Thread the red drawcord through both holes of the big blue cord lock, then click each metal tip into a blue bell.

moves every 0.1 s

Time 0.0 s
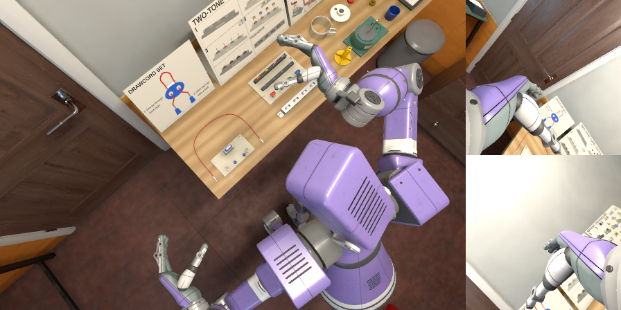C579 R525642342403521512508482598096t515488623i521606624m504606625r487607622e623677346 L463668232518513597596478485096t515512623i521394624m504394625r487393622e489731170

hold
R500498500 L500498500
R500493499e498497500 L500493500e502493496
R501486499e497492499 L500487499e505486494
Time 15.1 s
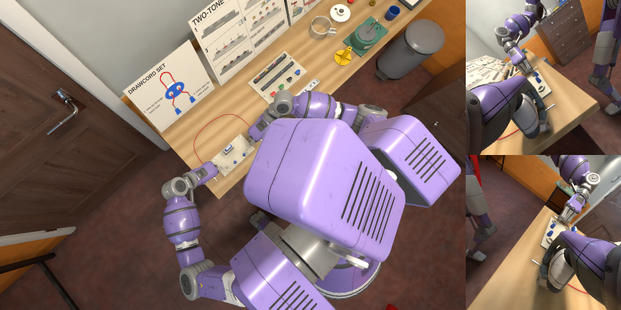C579 R522760324499600500423499436000t518536606i519558608m506543574r490540566e610705325 L475759286512599509421515440000t517464606i518443609m506457574r490460566e470705201

Rt500501500i500495500 Lt500499500i501506499
Rt500502500i500496500 Lt500499501
Rt500502500i501496500 L500500500t500498501
R500501500t500504500i501496500 L500501500t500498501i500501500
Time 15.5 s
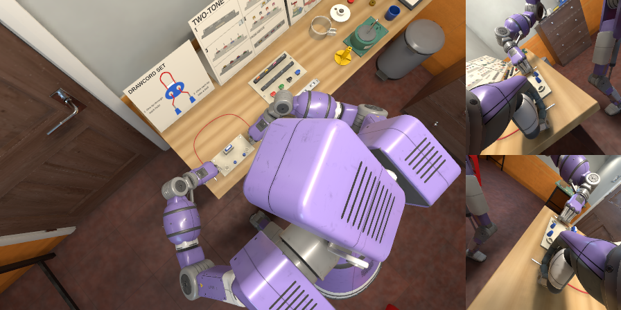C579 R522760324499600500423499436000t518538606i519553608m506543574r490540566e610705325 L475759286512599509421515440000t518462606i519448608m506457574r490460566e470705201

Rt500504500i501496500 Lt500496500i500501500
R500502500t500500499i500499500 Lt500501500
Rt500503498i500497498m500500499r500500499 Lt500498498i500503498m500500499r500500499
Rt500505497i500495497m500500497r500500497 Lt501496498i501505497m500500497r500500497
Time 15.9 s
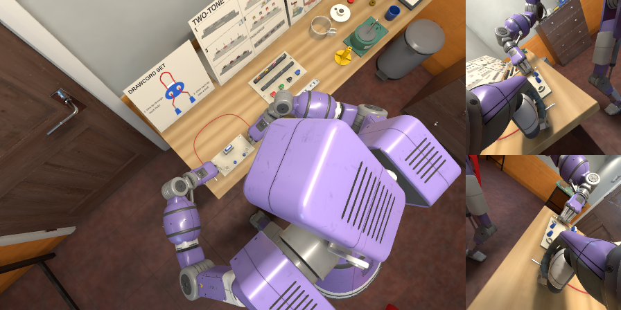C579 R522760324499600500423499436000t518538607i520551608m506543574r490540566e609705325 L475759286512599509421515440000t517461606i519448608m506457574r490460566e470705201

hold
Rm500500497r500500497 Lm500500497r500500497
R500501501m500500497r500500497 L500500500m500500497r500500497
R500497501m500500497 L500496500m500500497
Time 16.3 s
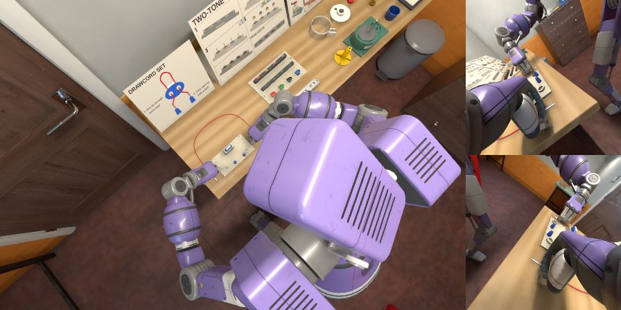C579 R522760324499600500423499436000t517538607i519551608m506543570r490540562e609705325 L475759286512599509421515440000t518461606i519448608m506456570r490460562e470705201

R500491501m500500497r500500497 L499490502t500496498i500504498m500500497r500500497
R499485501500502500500 L496479510499499501500t500498499i500503499m500500497r500499498
R498483503500503500500m500500497r500501497 L494473520498498503500
R496483507500503500500 L493476533497497504500m500499500r500499500
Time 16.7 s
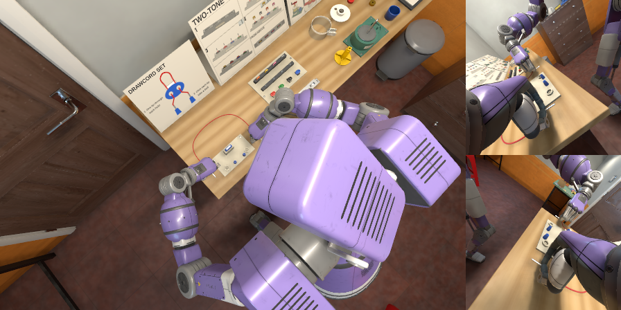C579 R522754325499600500422500438000t517538607i519551608m506544567r490541559e610704326 L474752290510599508422513439000t517462607i519449608m506456567r490459559e467704204

R494486510500503499500 L493483542497497503500m500500501
R492488513500504499500m500501498r500501499 L498489547497497503500
R490490515500504500500 L503495545497497504500
R489492517500504500500 L510499539497497504500
